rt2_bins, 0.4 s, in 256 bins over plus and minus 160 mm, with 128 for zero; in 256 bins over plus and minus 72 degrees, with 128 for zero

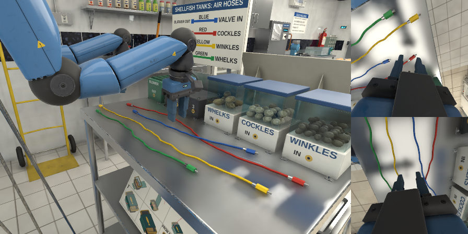R 507 -192 88, 7 15 -99, 100 3 8, 34. L 513 219 89, -3 5 -100, 54 84 2, 34. Base. Camera 101 -689 324, 59 73 -35, 79 -62 3

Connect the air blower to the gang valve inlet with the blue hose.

0 147 104 124 136 129 75 162 129 106 123 133 133 107 164 128 128 128
